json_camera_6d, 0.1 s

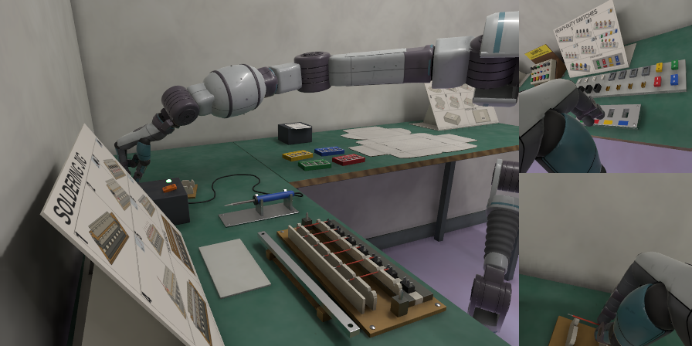R -364 13 992, -15 94 30, -99 -17 3, 0, tips 21 48 153, 25 67 155, 9 54 88. L 447 16 354, 3 95 32, 52 -29 80, 119, tips 22 14 152, 30 -130 154, 6 -130 154. Camera 1174, -3 -95 -32
{"right": {"position": [-0.364, 0.013, 0.992], "rotation": [-0.078, 0.292, -0.953, -0.985, -0.167, 0.030], "gripper": 0.000, "thumb": [0.021, 0.048, 0.153], "index": [0.025, 0.067, 0.155], "middle": [0.009, 0.054, 0.088]}, "left": {"position": [0.447, 0.016, 0.354], "rotation": [-0.852, -0.146, 0.503, 0.523, -0.288, 0.803], "gripper": 0.119, "thumb": [0.022, 0.014, 0.152], "index": [0.030, -0.130, 0.154], "middle": [0.006, -0.130, 0.154]}}

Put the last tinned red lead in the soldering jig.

{"right": {"position": [-0.361, -0.027, 0.976], "rotation": [-0.070, 0.292, -0.954, -0.986, -0.165, 0.022], "gripper": 0.000, "thumb": [0.022, 0.052, 0.152], "index": [0.025, 0.064, 0.154], "middle": [0.009, 0.054, 0.088]}, "left": {"position": [0.447, 0.016, 0.354], "rotation": [-0.852, -0.145, 0.503, 0.523, -0.287, 0.803], "gripper": 0.119, "thumb": [0.022, 0.014, 0.152], "index": [0.030, -0.130, 0.154], "middle": [0.006, -0.130, 0.154]}}
